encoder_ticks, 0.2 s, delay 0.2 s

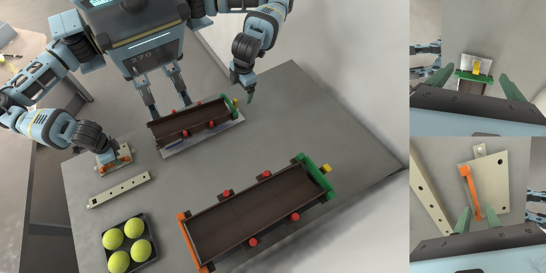R joints 120 64 -94 116 -92 86 -37, 459 -312 50, 0 1 -100, -100 1 0, 32. L joints 133 52 -94 113 -81 92 152, 470 238 140, -1 0 -100, 100 0 -1, 104. Torso joints 355. Base. Camera 906 -89 794, -44 15 -89, 45 89 -7
3411,2772,979,3366,999,3023,1624,32,3558,2634,980,3337,1129,3100,3774,104,355,0,0,2048

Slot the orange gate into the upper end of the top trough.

3390,2769,972,3361,978,3003,1623,32,3558,2634,980,3337,1129,3100,3774,104,355,0,0,2048
